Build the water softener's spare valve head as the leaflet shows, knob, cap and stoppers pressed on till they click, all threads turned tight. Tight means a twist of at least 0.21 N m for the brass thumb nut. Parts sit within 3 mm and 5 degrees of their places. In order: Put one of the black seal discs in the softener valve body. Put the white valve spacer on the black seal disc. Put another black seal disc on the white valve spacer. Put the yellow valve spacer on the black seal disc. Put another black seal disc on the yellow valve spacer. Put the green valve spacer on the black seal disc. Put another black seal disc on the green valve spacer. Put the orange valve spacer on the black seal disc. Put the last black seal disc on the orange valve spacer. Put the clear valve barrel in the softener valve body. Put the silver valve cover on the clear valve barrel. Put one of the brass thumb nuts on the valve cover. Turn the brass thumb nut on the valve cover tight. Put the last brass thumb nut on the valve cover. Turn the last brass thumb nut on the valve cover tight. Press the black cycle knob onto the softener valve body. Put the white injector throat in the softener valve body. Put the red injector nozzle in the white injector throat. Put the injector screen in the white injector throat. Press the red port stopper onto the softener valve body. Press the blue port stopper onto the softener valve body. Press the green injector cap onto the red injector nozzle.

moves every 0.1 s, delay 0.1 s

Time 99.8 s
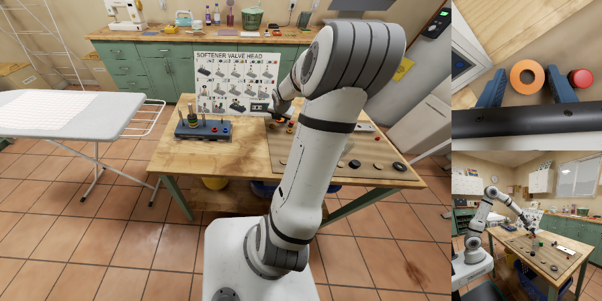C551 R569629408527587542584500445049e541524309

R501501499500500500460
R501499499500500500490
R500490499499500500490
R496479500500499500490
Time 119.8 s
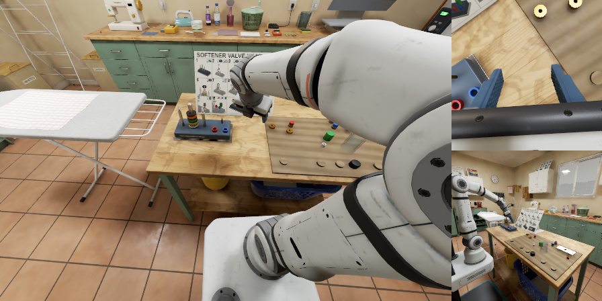C551 R530594367528587540581501442063e537515258

R557504492500513499500
R557504493500513499500
R557504492500513499500
R557504492500512499500
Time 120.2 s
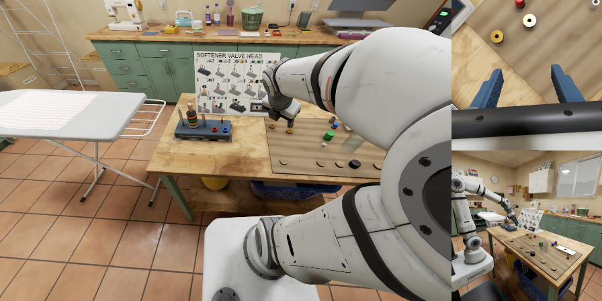C551 R555596363535587534569500428063e535515255

R558504492500513499500
R558505492500513499500
R557505493500514499500
R557504492500515499500
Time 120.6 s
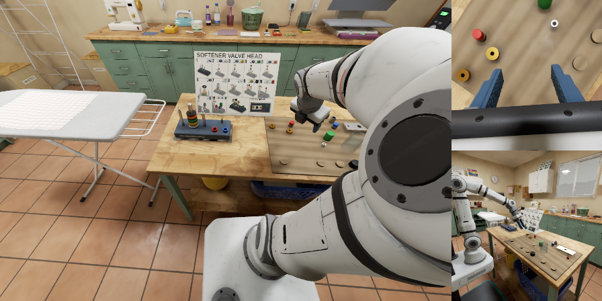C551 R579598360541587527554501416063e532515259

R557504492500515499500
R557504492500513499500
R556504493500511499500
R555504492500510499500
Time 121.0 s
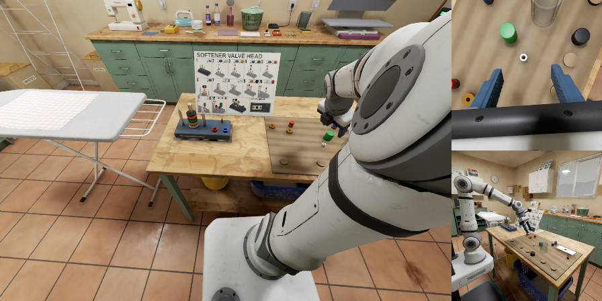C551 R603600356546587518536500407063e535514268

R548504493500509499500
R536502495500508499500
R523501498500505499500
hold
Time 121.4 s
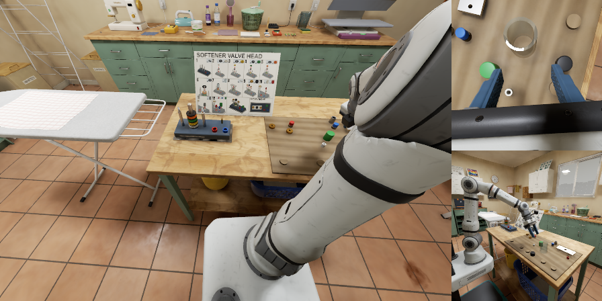C551 R620601353548587512524500403063e541515276

R503500500
hold
hold
R508500504500501500503
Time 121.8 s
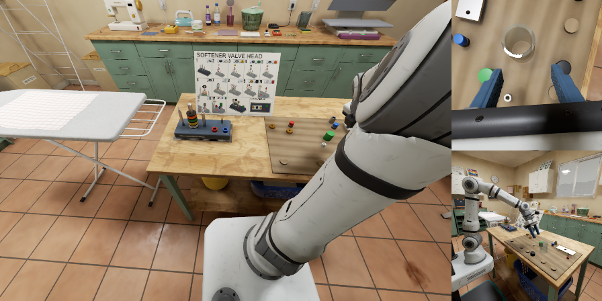C551 R622601353548587512524500403063e542515278

R517500508500502500500
R525501511499502500500
R528500512500502500500
R525499511500502500500
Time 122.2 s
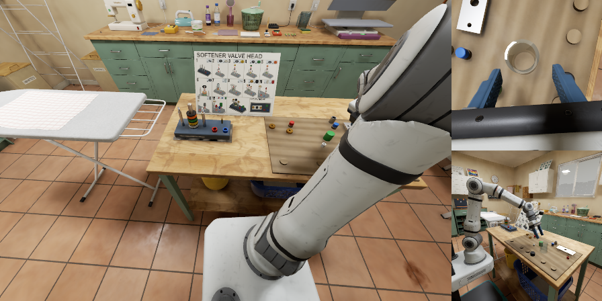C551 R630601357549587510521500402066e547516282

R518499508
R509499504500501500500
hold
R501500500
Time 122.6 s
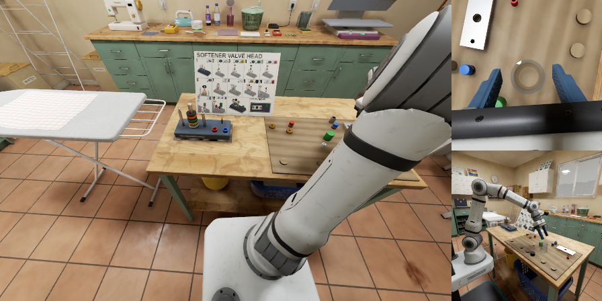C551 R636601360548587509519500402066e552518288

hold
R500501500
R499508500
R500516500
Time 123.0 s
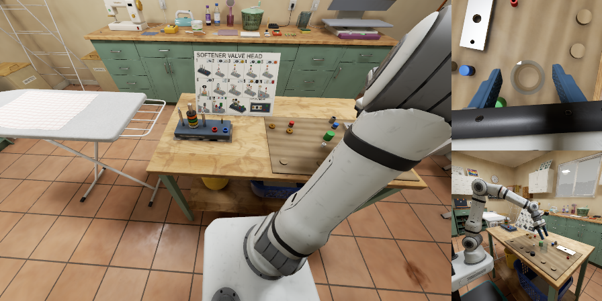C551 R636602360548587509519500402066e552518288

R500523500
R500525500
R500522500
R500517500
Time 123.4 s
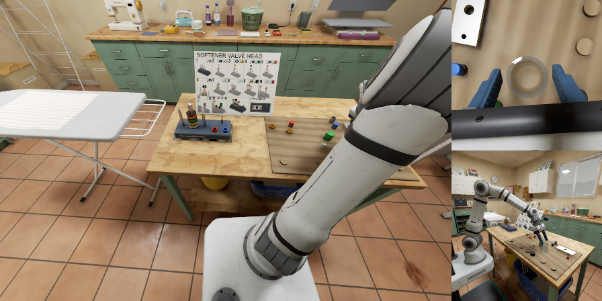C551 R636611360548587509519500402066e554519290

R500509500
hold
hold
hold
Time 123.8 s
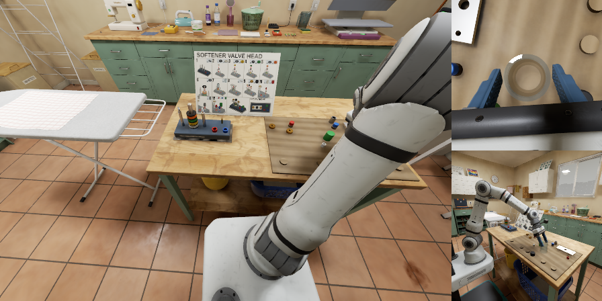C551 R636615360549587509519500402066e556520292

R500500500500500500460
R500500500500500500460
R500500500500500500460
R500500500500500500460
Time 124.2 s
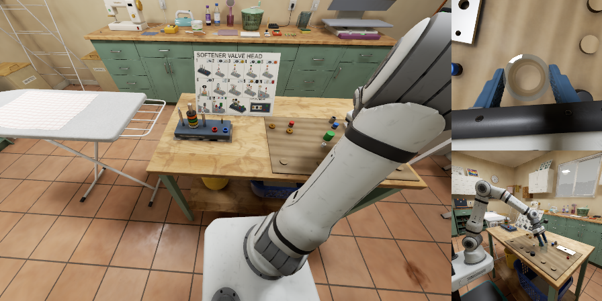C551 R636615360549587509519500402056e556520292

R500500500500500500490
R500500500500500500490
R499494500500500500490
R498483500
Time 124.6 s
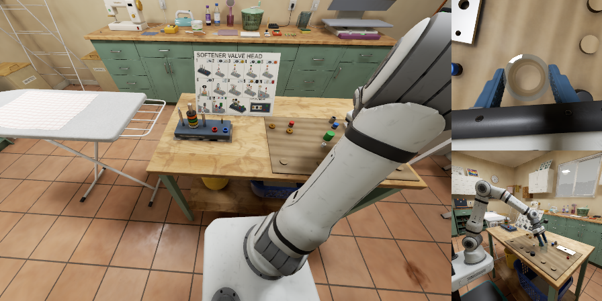C551 R636615360549587509519500402055e556520292

R488474502500498500500
R472471505500494500500
R459473507500491500500
R453478508500491500500
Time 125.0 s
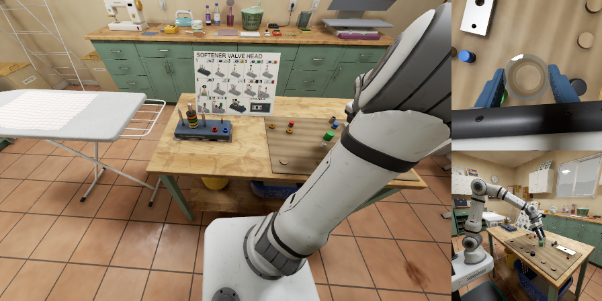C551 R628604362548587512525500403055e550518287

R450482509500490500500
R448484509500489500500
R447485509500488501500
R446487510500488501500
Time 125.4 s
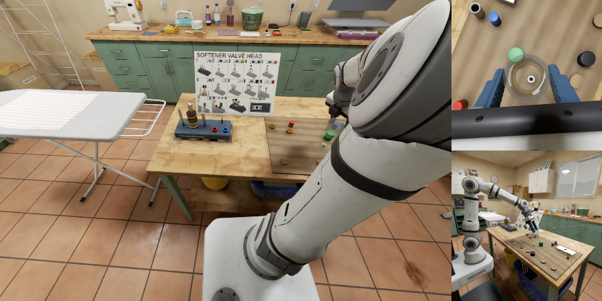C551 R607596365546587519539499408055e540515277

R446488510500488501500
R446489509500488501500
R446489509500488500500
R446489509500488500500
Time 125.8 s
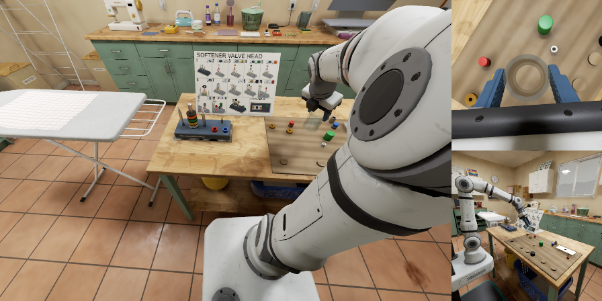C551 R584591369542587527555500417055e535514269

R446490510500488501500
R446490510500488501500
R445489510500488501500
R445489509500488501500
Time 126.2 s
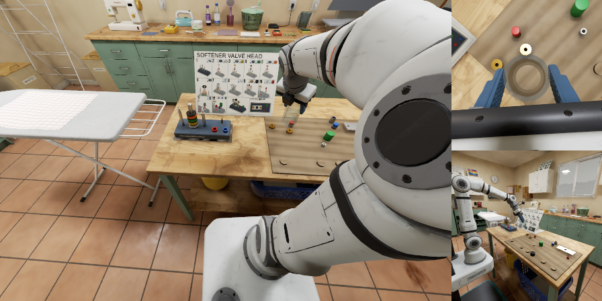C551 R561587373537587534569499428055e534514263

R445489509500489501500
R445489510500489501500
R445490510500488501500
R446490510500488500500
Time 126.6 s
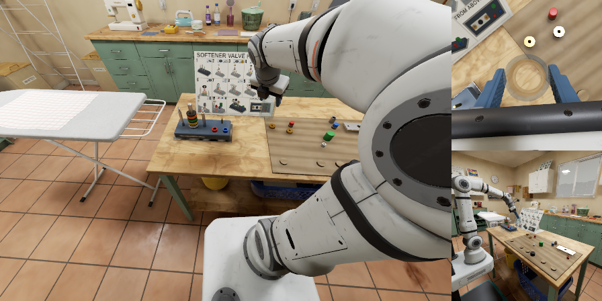C551 R537582376530587539580500440055e535514263

R446489509500488500500
R445489509500488501500
R445489509500488501500
R445489509500488501500
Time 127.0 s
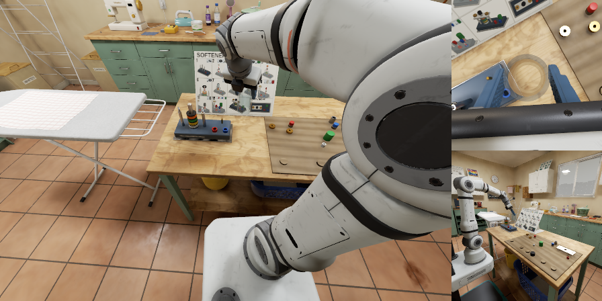C551 R514577380523587544589500455055e534514268

R445490509500487500500
R444491510500485500500
R444492510500486501500
R445494509500489501500
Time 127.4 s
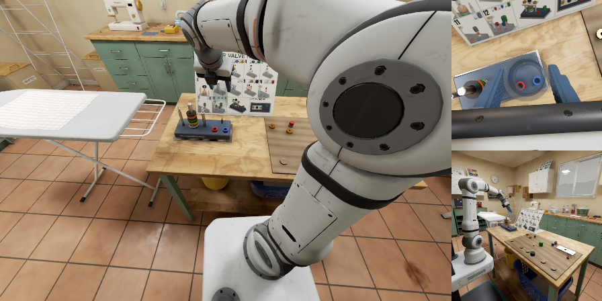C551 R490573384514587547596499474055e530515275

R446496508501491500500
R446498508501491500500
R455499507500491501500
R468500506500493501500
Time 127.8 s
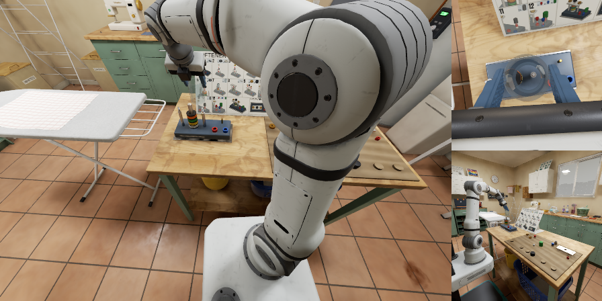C551 R468571387507587549599499487055e522517284

R481500504500496501500
R490500501500498500500
R496499500500499500500
hold
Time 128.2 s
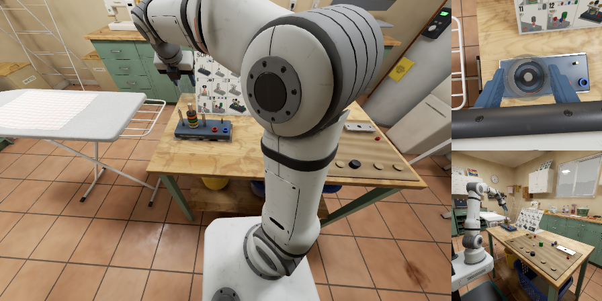C551 R460571388504587549600500493055e517518288

R500500500
hold
hold
hold
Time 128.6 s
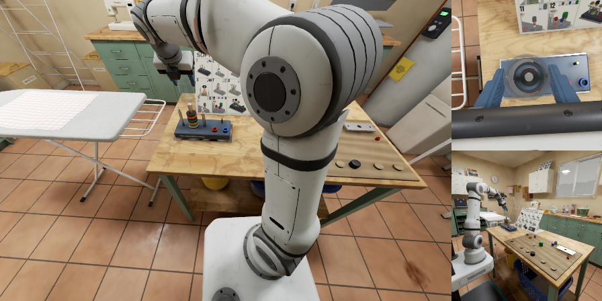C551 R460571388504587549600500493055e517518288

R501511500
R501523500
R500530501
R500530500
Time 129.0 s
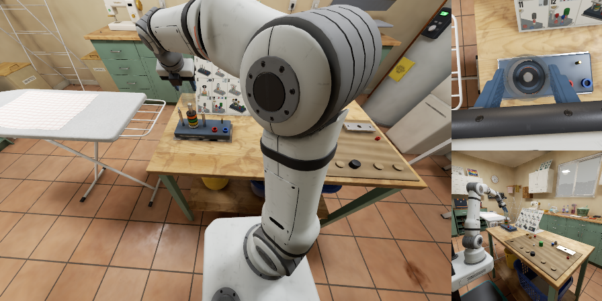C551 R460578388504587549600500493055e517518288

R500524500
R500517499
R500513499
R500513500
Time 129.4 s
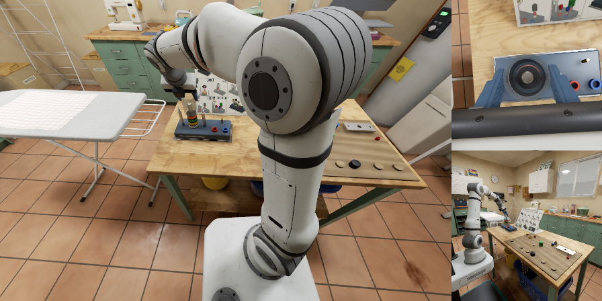C551 R460588388504587549600500493055e516518289

R500515500
R500518500
R500519500
R500520500
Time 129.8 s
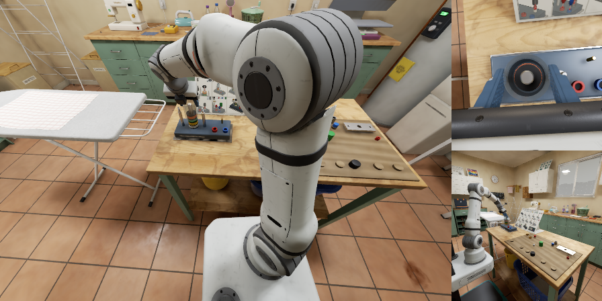C551 R460595388504587549600500493055e515519290

R500520500
R500519500
R500517499
R500514499
